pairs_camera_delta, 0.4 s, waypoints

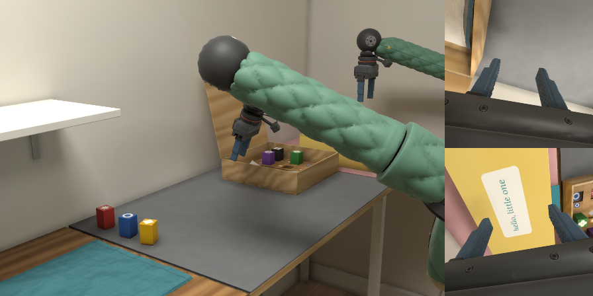R 538 -192 1922, 1 97 25, -60 21 -77, 84. L 52 21 1662, -28 88 39, -46 23 -86, 54. Base. Camera 564, -1 -97 -25

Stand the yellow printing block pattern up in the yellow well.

R: position x=+0 y=+0 z=+0 | L: position x=-66 y=+34 z=-127 rotation rx=+0.3 ry=-4.1 rz=+0.7 | base forward=+0 left=+0 turn_left=+0.0
